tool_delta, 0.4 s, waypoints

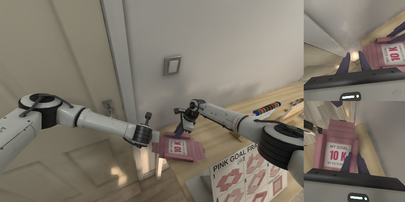R 153 585 421, -27 96 4, 15 0 99, 22. L -32 538 372, 0 84 54, 100 4 -7, 34. Base. Camera 610, 0 60 80, 100 0 0

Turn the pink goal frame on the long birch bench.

R505498502502500491518 L500500500 B500500500
